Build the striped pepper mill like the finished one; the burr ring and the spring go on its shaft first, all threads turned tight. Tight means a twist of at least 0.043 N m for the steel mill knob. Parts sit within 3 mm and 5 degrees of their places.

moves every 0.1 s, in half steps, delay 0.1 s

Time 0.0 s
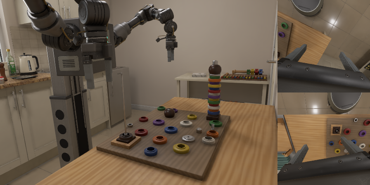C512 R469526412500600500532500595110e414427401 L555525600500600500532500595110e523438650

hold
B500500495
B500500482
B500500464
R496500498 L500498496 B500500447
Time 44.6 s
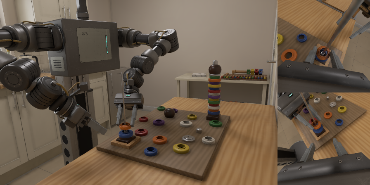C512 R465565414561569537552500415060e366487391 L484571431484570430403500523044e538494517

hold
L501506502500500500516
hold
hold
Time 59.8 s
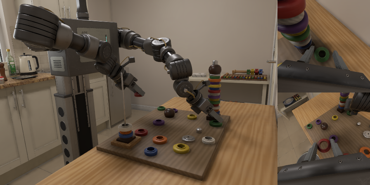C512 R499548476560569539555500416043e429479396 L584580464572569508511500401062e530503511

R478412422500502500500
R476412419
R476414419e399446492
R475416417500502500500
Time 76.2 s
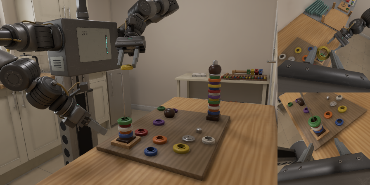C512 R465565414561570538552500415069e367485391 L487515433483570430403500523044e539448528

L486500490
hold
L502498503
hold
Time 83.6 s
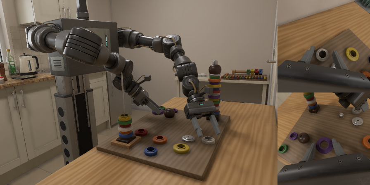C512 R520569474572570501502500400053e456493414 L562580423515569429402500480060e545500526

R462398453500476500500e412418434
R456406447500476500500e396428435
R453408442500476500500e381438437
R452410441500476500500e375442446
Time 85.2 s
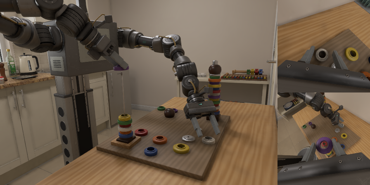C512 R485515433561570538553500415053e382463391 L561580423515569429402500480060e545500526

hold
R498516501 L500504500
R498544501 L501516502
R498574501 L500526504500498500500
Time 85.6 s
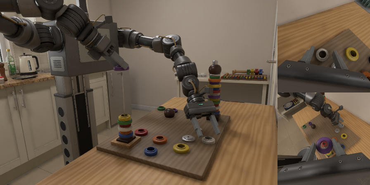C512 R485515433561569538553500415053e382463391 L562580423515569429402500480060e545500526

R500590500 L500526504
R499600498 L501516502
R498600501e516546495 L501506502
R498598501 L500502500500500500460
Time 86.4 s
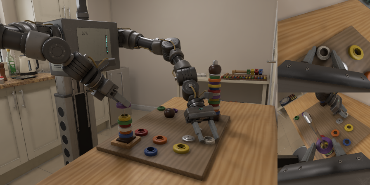C512 R485551433561569538553500415053e386482388 L562585423515569430402500480045e544504526

R500532500 L501498502500500500490
R498518501 L498484501500500500490
L494456501500502500490
R498506501501500502516 L482428502500506500500
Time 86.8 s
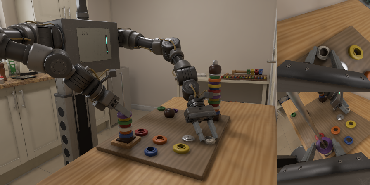C512 R485558433561569538553500415053e387486388 L562585423514570430402500480044e544503526

L463412504500510500500
L448416504500512500500
L445430503501510502500
R500498500 L460454504501508502500
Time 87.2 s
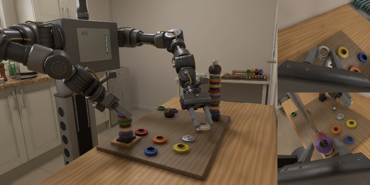C512 R485559433561569538553500415069e388486388 L555569424511569429401500485044e549491529

hold
L496494500500502500500
hold
hold
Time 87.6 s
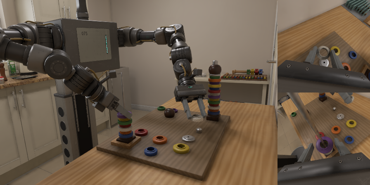C512 R485559433561569538553500415069e388486388 L550563424508570429401500488044e550486530

R475490482 L476478503500504500500
R455484462499500498490 L451456504500508500500
R446492432e430486505 L429432506500512500500
R460512416500498500500 L418424508500514500500
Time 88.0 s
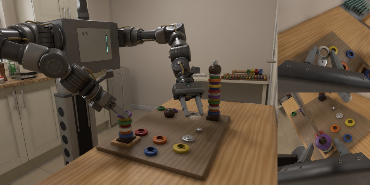C512 R481558429561569538553500415064e382485388 L547560425506569428400500491044e550483530

R503538418 L415418508500514500500e493428500
R549556435501496502500 L417422507500514500500
R582564458498496501500 L415420508501514502500
R593560476 L415422508501516502500
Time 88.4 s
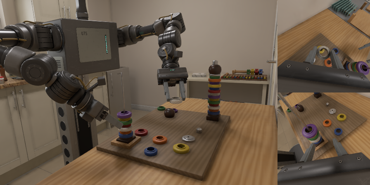C512 R480563415560569539554501416059e381486388 L530544426500569428400500500044e549471531

R599558488497498499500 L412418510500516500500
R596554492500498500500 L411418508500516500500
R581546495 L411422508500514500500
R563536496500500500500 L410426506502514499500
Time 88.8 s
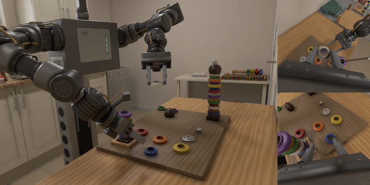C512 R499575411559570540556500417059e402494389 L513528428493569428401500510044e546459530

R539522499 L402438509502514499500e462444484
R521508499 L396448510500514500500e460450480
L403470510500512500500
R500500500 L423488508500508500500
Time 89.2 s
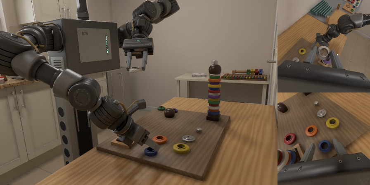C512 R508580410559570541556501417059e412498391 L494516429486570430402500520044e539448527

L455502504
L482502502
hold
hold
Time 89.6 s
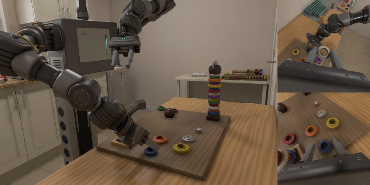C512 R508580410559570541556500417059e412498391 L484515430484570430403500523044e534446523

hold
hold
hold
L500536500
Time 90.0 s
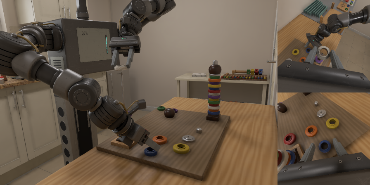C512 R508580410559570540556500417059e412498391 L484515431484570430403500523044e534446523

L501574502
L501606502
L502612499e512580478
L500616500e511586479
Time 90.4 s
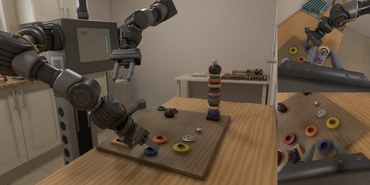C512 R508580410559570540556500417059e412498391 L484529431484570430403500523044e536454520

L498612501e508586483
L499596503e506576487
R501500502 L499578503e502558492
L500550500
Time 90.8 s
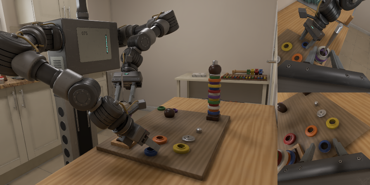C512 R508580410559570540556500417059e412498391 L484550431484570430403500523044e538471517

L498530501
L500512500
L501504502500500500516
hold
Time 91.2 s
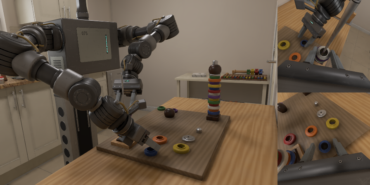C512 R508580410559570540556500417059e412498391 L484555430484569430403500523044e537476516

hold
hold
hold
hold
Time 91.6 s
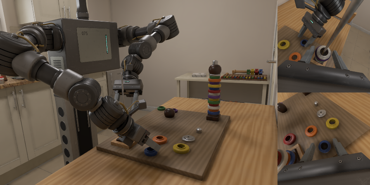C512 R508580410559570540556500417059e412498391 L484556431484570430403500523060e538477516

hold
L509496530
L521500557500500500510
L536528570500498500500
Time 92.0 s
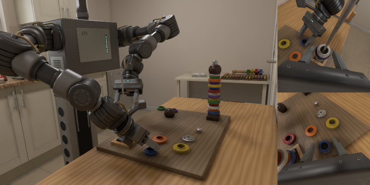C512 R508580410559570540556500417059e412498391 L485555434484570430403500523060e538476517

L545564562500496500500
L548592548500496500500e542574545
L546598533500496500500e528576537
L538586524500496500500e519566531
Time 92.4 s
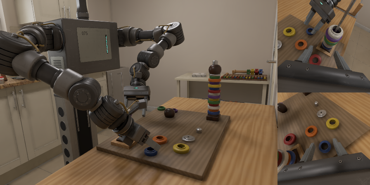C512 R508580410559570540556500417059e412498391 L493568445485570430402500521070e547484526

L529568517e512552523
L519540512
L509520506
hold
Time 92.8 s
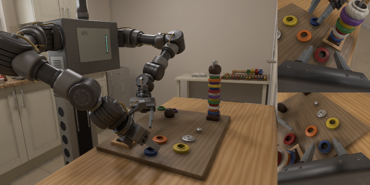C512 R508580410559570540556500417059e412498391 L498580448486570430402500519070e550495531

L500502500
hold
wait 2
L498510501500498500500
L498522501
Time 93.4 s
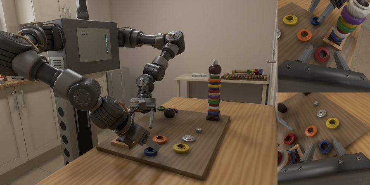C512 R508580410559570540556500417059e412498391 L499580448486570430402500519070e550496531

L499526503
L501520502498498501500
L501512502
L498506501500500500460
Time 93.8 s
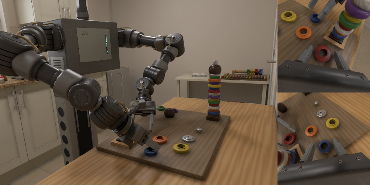C512 R508580410559570540556500417059e412498391 L499584448487570429402500518070e549499531

L500500500500502500460
L500500500500502500460
L500500500500502500460
L500500500500500500490
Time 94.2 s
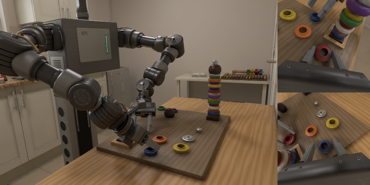C512 R508580410559570540556500417059e412498391 L498585448486569429402500519053e549500532

L500500500500500500490
L500494500500500500490
L500468500
L500434500
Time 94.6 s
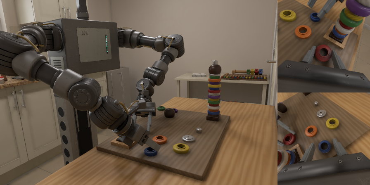C512 R508580410559570540556500417059e412498391 L498585448486569429402500519053e549500532

L500404500
L500388500500502500500e509400499
L500382500
L500380500
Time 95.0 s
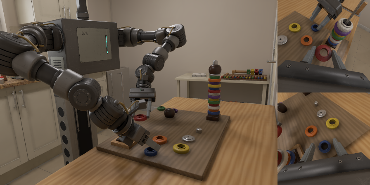C512 R508580410559570540556500417059e412498391 L499566448486569429402500520053e551487532

L498380501502502499500
L498380501e490392514
L496378498500502500500e483392515
L493382493500502500500e479398515
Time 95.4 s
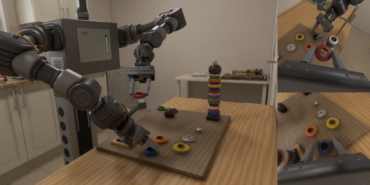C512 R508580410559570540556500417059e412498391 L499542448485570430402500521053e551466534

L486386481e469406507
L476392468500502500500e460418496
L457412446500502500500e447436472
L442438432500502500500
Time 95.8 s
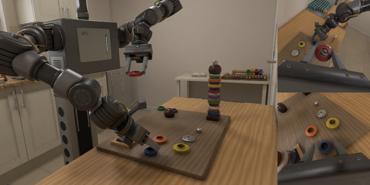C512 R508580410559570540556500417059e412498391 L495520444484570430402500522053e545447536

L439468427500502500500
L451492439
L471502464
L490502487
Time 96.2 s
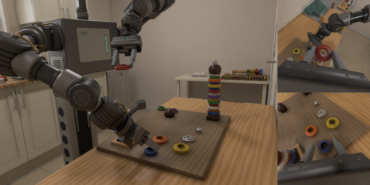C512 R508580410559570540556500417059e412498391 L484515431484570430403500523053e534442525

hold
hold
hold
R500512500 L500532500
